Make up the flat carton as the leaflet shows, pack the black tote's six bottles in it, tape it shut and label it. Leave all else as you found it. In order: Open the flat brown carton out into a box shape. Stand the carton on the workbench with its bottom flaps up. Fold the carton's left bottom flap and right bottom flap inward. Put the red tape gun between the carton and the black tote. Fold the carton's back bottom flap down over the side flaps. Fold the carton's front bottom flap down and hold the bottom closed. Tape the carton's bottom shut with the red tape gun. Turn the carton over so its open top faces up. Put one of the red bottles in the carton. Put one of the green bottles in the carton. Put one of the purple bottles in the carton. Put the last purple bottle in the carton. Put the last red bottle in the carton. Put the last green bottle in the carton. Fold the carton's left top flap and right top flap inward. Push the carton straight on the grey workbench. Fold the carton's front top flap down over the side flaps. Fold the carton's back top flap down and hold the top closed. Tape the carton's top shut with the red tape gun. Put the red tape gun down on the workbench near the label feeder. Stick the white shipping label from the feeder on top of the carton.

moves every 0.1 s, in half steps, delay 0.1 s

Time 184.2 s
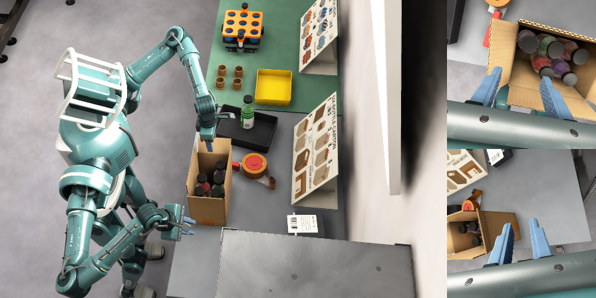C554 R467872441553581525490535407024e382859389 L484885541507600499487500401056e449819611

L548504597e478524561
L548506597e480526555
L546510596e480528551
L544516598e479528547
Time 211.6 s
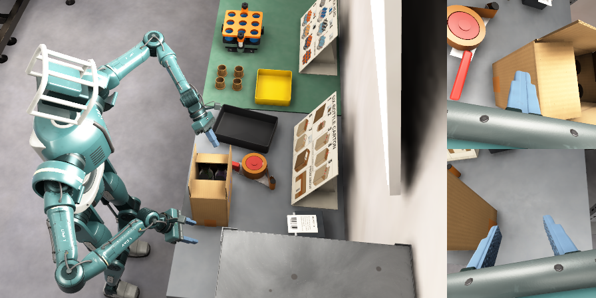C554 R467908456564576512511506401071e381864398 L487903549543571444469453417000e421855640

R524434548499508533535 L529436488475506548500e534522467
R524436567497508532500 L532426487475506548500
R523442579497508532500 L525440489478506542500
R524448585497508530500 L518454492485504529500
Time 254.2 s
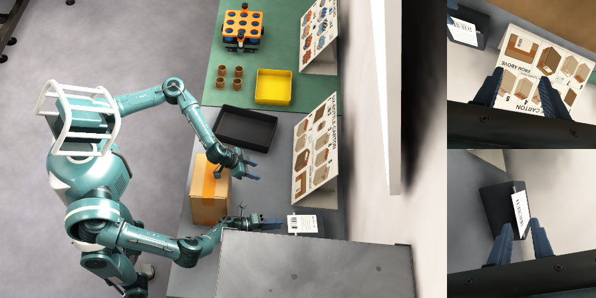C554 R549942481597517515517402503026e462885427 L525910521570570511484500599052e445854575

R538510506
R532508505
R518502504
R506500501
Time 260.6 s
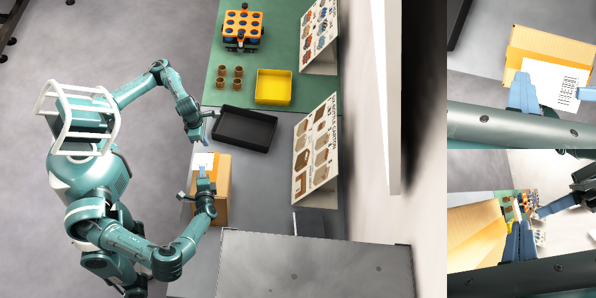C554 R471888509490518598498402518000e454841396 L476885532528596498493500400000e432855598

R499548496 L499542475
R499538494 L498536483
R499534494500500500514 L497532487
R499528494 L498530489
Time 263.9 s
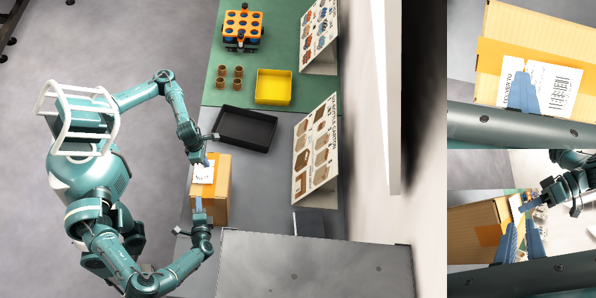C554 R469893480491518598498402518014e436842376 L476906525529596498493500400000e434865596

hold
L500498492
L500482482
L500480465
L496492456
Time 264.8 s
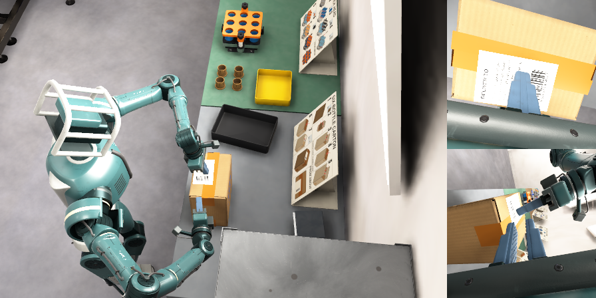C554 R469893480491518598498402518014e437842376 L475906517528596498493500400000e439865588

L497488475
L497478460
L498488463
L499510469
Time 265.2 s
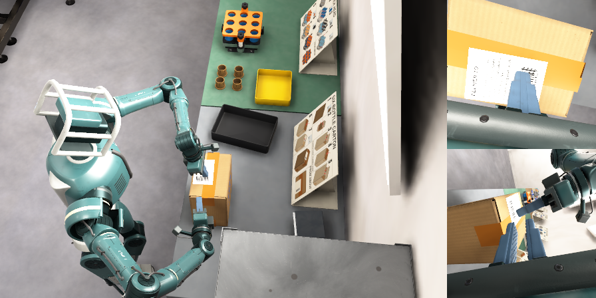C554 R469893480491518598498402517014e436842376 L475903510528596498492500400000e442863583

L499524479
L498528489
L499518496
hold
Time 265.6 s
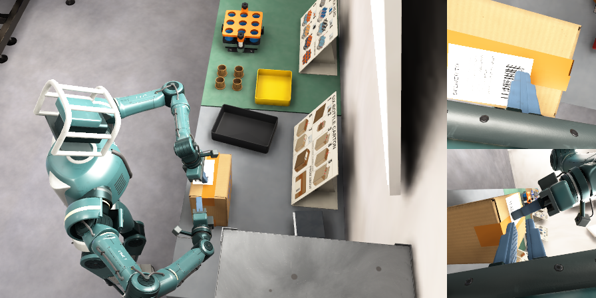C554 R469893480491518598498402518014e437842376 L474906507528596498493500400000e443865580

hold
hold
R500484490513500499540 L498494500
R500468482527500498540 L494468507500502502540
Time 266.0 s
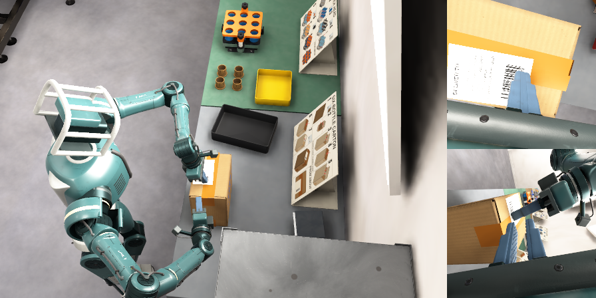C554 R469891479491514599498401514018e436843375 L474906507528596498492501400000e443865580

R499460477533500497540e477542474 L487444532498500500540
R497456479533500497533e477546476 L474438560500500500540
R497456477533500497500e476542478 L467440575500500500540
R499458475534500495500e481534483 L466446577500500500540
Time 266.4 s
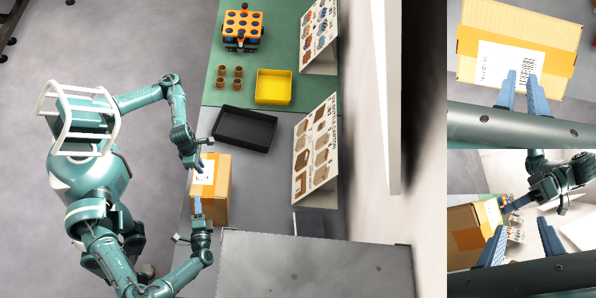C554 R469882474490490599496401489054e430852370 L469893518528596498492500400026e438859590

R498458473536502496500 L466446577500500500534e447458570
R497460475535500498500 L467450573e445452562
R497462477531500497500 L473460557e455468545
R499468479525500497500 L483474539e469484530
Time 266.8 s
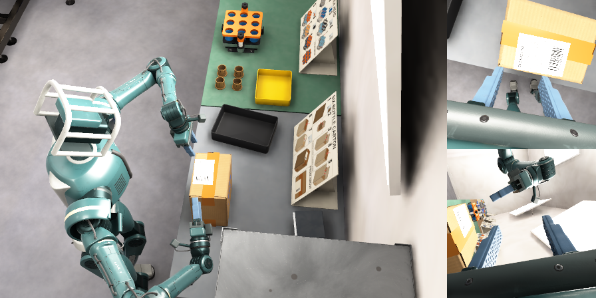C554 R468873469490466593493407465060e429857369 L463883532528596497492499400060e427851603

R501482486516500500500 L491488521
R501494496506500499500
L500500500
hold
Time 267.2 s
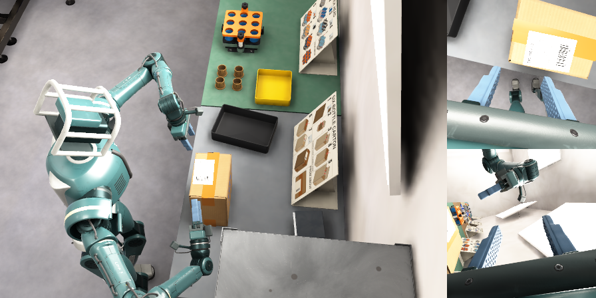C554 R468871467490459591492410458060e429857369 L462881535528596497492500400060e425850605

hold
hold
R498500500
R496500501 L500500498
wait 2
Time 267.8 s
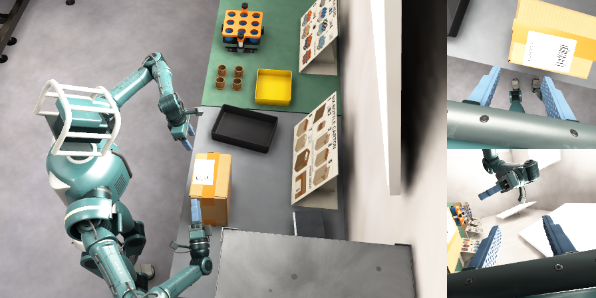C554 R468871467490459591492409458060e429857369 L462881535528596497492500400060e425850605

hold
hold
hold
hold
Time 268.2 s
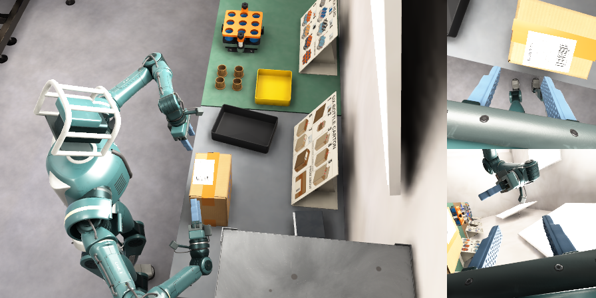C554 R468871467490459591492409458060e429858369 L462881535528596497492500400060e425850605

hold
hold
hold
hold
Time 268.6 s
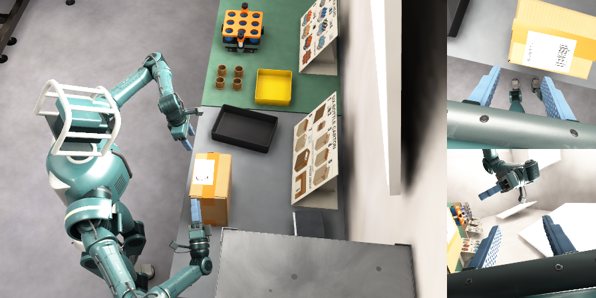C554 R468871467490459591492409458060e429858369 L462881535528596497492500400060e425850605

done
